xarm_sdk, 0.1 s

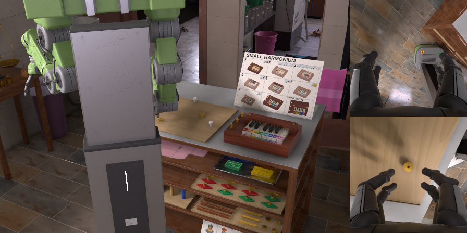R 400 -185 841, 0 0 -100, -89 45 0, 56, tips 19 -36 146, 18 36 147, -18 36 147, -18 -36 147. L 398 349 1011, 0 0 -100, 0 -100 0, 126, tips 18 74 147, 18 -74 147, -18 -74 147, -18 74 147. Base. Camera -1388 -15 1715, 88 -13 -45, -16 -99 -4
right.set_servo_cartesian([400.3, -184.6, 840.7, -180.0, -0.1, -116.9])
right.set_gripper_position(381)
right.move_thumb(18.7, -36.3, 146.5)
right.move_index(18.4, 36.2, 146.8)
right.move_middle(-18.4, 36.4, 146.8)
right.move_ring(-18.4, -35.9, 146.9)
left.set_servo_cartesian([398.4, 349.5, 1010.8, -180.0, 0.1, 0.0])
left.set_gripper_position(850)
left.move_thumb(18.4, 74.0, 146.6)
left.move_index(18.4, -74.1, 146.5)
left.move_middle(-18.4, -74.1, 146.5)
left.move_ring(-18.4, 74.1, 146.5)
base.move(0.0, 0.0, 0.0)

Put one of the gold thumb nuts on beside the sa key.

right.set_servo_cartesian([401.7, -183.5, 826.2, -180.0, -0.1, -116.9])
right.set_gripper_position(315)
right.move_thumb(18.8, -31.3, 146.5)
right.move_index(18.4, 31.2, 146.8)
right.move_middle(-18.4, 31.4, 146.8)
right.move_ring(-18.4, -30.9, 146.9)
left.set_servo_cartesian([398.5, 349.6, 1010.7, -179.9, 0.1, 0.0])
base.move(0.0, -0.3, 0.0)
